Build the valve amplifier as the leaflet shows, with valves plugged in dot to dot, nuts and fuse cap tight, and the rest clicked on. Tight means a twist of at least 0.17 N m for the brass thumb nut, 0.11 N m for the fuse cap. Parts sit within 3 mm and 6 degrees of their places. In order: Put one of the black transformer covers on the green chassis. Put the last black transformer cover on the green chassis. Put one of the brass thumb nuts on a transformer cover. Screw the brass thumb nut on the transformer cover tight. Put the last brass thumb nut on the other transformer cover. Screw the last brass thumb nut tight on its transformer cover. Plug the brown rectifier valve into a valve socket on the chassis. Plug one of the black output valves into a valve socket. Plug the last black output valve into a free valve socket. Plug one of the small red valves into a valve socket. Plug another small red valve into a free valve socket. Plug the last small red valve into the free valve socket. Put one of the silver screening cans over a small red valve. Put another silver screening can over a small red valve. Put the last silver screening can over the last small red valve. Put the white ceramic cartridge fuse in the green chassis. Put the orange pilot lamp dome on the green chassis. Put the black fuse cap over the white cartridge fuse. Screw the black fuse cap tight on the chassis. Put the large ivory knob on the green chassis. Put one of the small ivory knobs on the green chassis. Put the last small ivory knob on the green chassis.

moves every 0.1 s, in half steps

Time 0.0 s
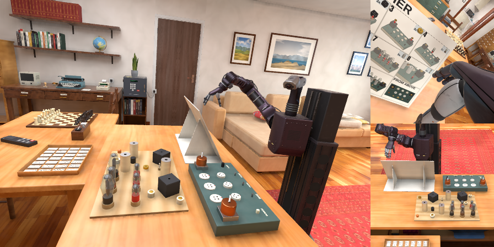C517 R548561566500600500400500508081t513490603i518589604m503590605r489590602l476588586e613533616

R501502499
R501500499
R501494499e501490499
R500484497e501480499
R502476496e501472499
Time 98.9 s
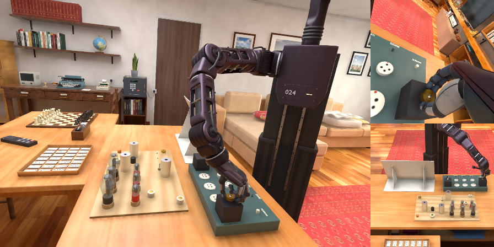C517 R542590370501600499597499477025t513520605i520558605m505558605r492534555l482533550e524500420

R495502510503450503500t499504499i500496500m500495500
Ri500496500m500495500
Ri500496500m501500500
R506500503500512500500i500496500
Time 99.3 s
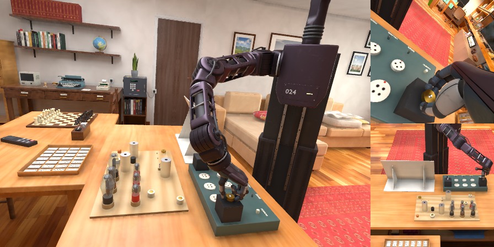C517 R542590371500600500600500507021t513520605i520552605m505553605r492534555l482533550e525508421

R504500502500544500500i500495500m500502500
R504500502499574501500t500502500i500498500m500499500
R504500502499588501500t501508499i499497499m499496499l501500499
R504500502500588500500t502517496i499494497m499492497r500500498l501500498
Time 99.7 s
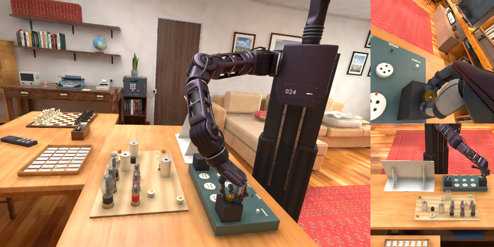C517 R542590371500600500594500466019t512521605i520551606m505554605r492534555l482533550e519504428

R503500500500586500500t503523492i498490495m499489495
R506500500500582500500m500489495r500500497l500500498
R506498500500570500500t503522493i498489496m500488495l500500498
R506498500500558500500t503521493i498488496r500500498
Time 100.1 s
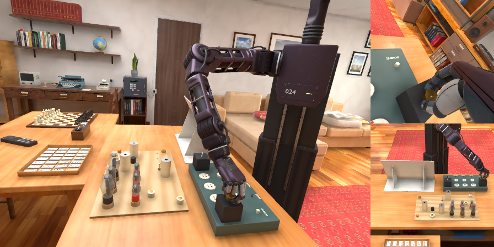C517 R542590371500600500566500425016t512523604i520550605m505554605r492534553l482533548e517496430

R506498500497552500500r500500498l501501498
R506498500499548501500e503492494
R506498500500548500500t503516495i497491497m500490496r500500498l500500498e494510508
R504500502501548501500t503515496m500491497r500500498l500500498
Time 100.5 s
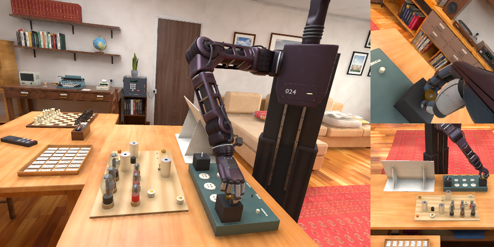C517 R542590370500600500531500405016t512523604i521550605m505553605r492534550l482534545e518493428

R504500502500552500500i497492498r500501498e490526518
R504500502500564500500t502516495i498491497m500490496e485540528
R504500504500578500500t502516495m500491496r500501499l500501499
R504500504500586500500t502517495
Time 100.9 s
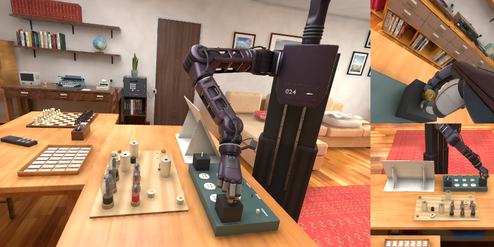C517 R542590370500600500495500400017t513523604i520550606m505554606r492534548l482534544e516499432

R506500503500588500500t502518494i497489495m499489495r500501499e513530482
R506500503500588500500t503520493i497488495m499487494
R506500503500588500500t503520493i497487495e526524464
R506500503500588500500r499501499
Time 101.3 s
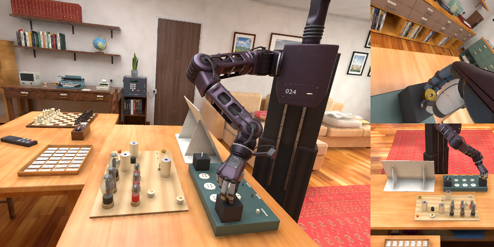C517 R542590370500600500433500425016t513524604i521551605m505554605r492535547l482535543e520506426

R506500503500584500500t502514496i498490497m500491497e534514457
R506500503499556501500t500504499i499497499m500497499r501500500
R506500503500528503500t499498500i500501500m500501500r501499500e512492483
Rt499496500i500503500m500503500
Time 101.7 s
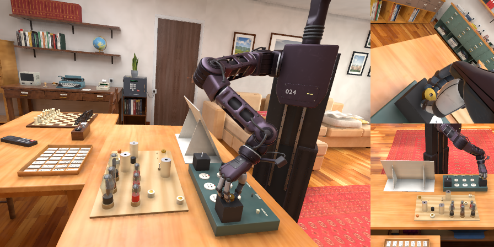C517 R542590371500600500409500458019t513523604i521553606m505556606r492535547l482535543e526507419

Rt499494500i499505499m500505499r500500501
Rt500496500i499507499r499500503l500498502
Ri499506499r499499503l500499504
Ri499503500r500499505l500499503
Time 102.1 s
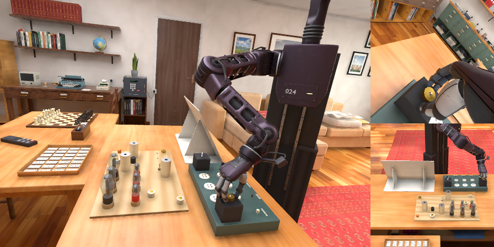C517 R542590371500600500409500459029t513519604i520561605m505560605r492535550l482533545e526507419

R504500499499476499500i499500500r500499504l500500502
R506500500499438499500i500498500r500500504l500500501
R503500503500410500500m501499500r500500502l500500501e450494566
R503500503500400500500r500500502l500500501e445508585
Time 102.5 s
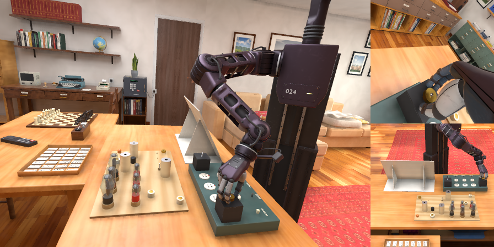C517 R542590371500600500428500430029t513518604i520560605m505560605r492534554l482533547e521505424

R503502503500400500500t500501500l500500501e451508585
R503500503497400500500l500500501e463498571
R504500502497398500500l501500502
R506500500499398499500e493448501
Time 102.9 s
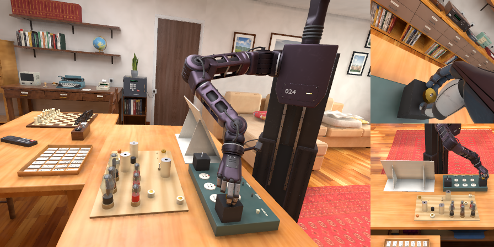C517 R542590371500600500489500401028t513519604i520560605m506560605r492534556l482533549e514505437

R504500499499414499500
R503498500500436500500
R503500503500454500500
R503500503500462500500
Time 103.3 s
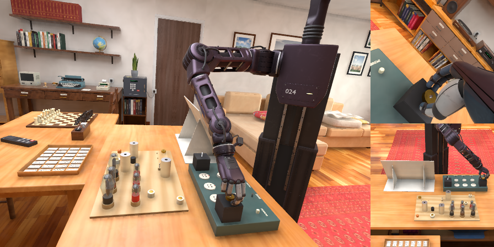C517 R542590370500600500537500407028t513519604i520560605m506560605r492534556l482533550e516496432

R504500502499464499500
R504500502500456500500e515494472
R506500503500434500500
R504502504501414501500
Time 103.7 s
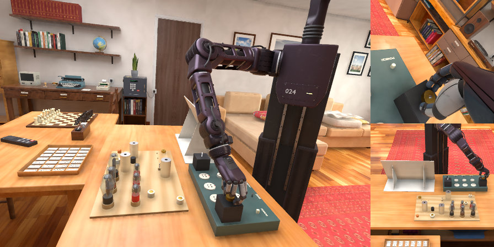C517 R542590370500600499566499425028t513519604i520560605m506560605r492534556l482533550e519493427

R504502502501404501500
R506502503501400501500t499499500i500496500m500495500
R504500504501400501500e511602497
R505500506501412499500i500496500m500495500
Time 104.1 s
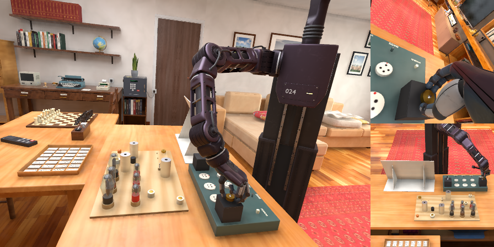C517 R542590370500600499597499475026t513518604i520558605m506557605r492534556l482533550e524500420

R493502510503446503500t499502500i500496500m500495500
Ri500496500m500495500
Rt500499500i500496500m499500500
R507500504500510500500i500496500
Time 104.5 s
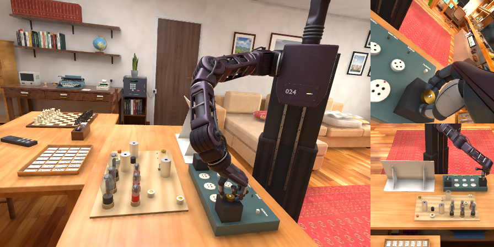C517 R542590371500600500600500507023t512516604i520552605m506552606r492534556l482533550e525507420

R504500504500542500500i500495500m500501500e478510532
R504500502499570501500i500495500
R503500503499586501500t501505499i499499499m500498499
R503500500499590501500t501512498i498496498m500495498r500500498l500500499
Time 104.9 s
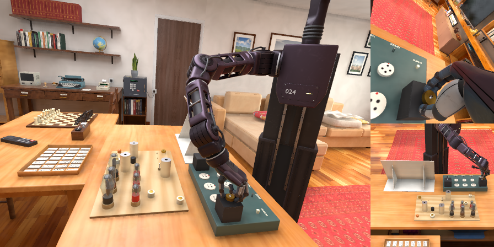C517 R542590371500600500595500468022t512517604i521549606m505554606r492534556l482533550e519505428

R503500500500590500500t502519496i498493497m499491496l500500498
R501498499500584500500t502520494i498490496m499488495r500500497
R503498500500568500500l500500498
R504498499499552501500t501518495i498488496m500487495r500500498l500500498
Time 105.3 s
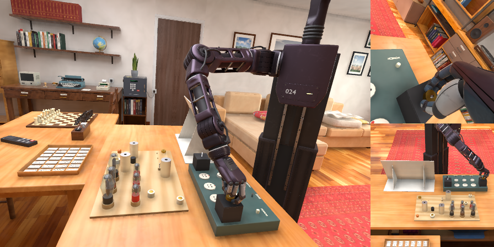C517 R542590371500600500563500423016t514523603i520549605m505554605r492534553l482533548e516497431

R504498499499542501500t500518495r500500498
R504498499497542500500r500500498l501501498
R503498500500546500500e501496499
R501500501500550500500t500519494i498490496r500500498l500500498
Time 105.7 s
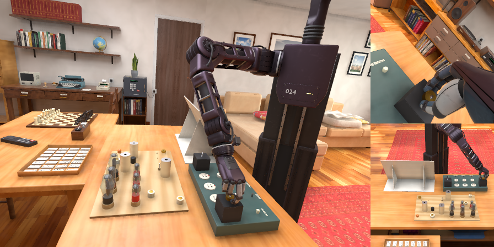C517 R543590370501600499538499407016t514522604i520547605m506553605r492534551l483534545e518492428

R500500503501554501500e485520519
R501500501500562500500e482536531
R501500501500576500500r500501498l500501499e484552532
R501500504500586500500
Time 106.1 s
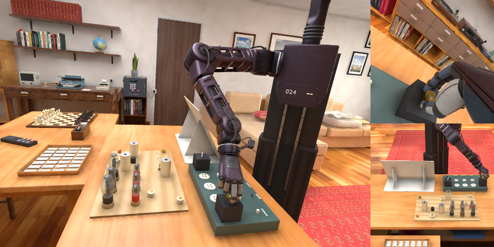C517 R542590370500600500495500400016t513522604i521547605m506553606r492534549l482534544e516498432

R501500504501588501500
R503500503501588501500e518528475
R504500504500590500500m499486494r499501499
R504500504499590501500
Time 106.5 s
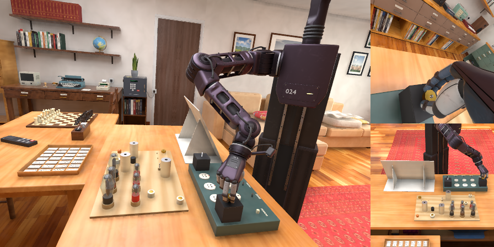C517 R542590370500600500439500421016t513523604i521548605m506554606r492535547l482535543e519505427

R505502506501588501500t500518494m499487494e531524463
R505500506501570501500t500509498i498495498m499494497e528504463
R507500507500540500500t500499500i499500500m499500500r501499500e516492476
R505500509500516500500t500497500i500502500m500502500e503494494
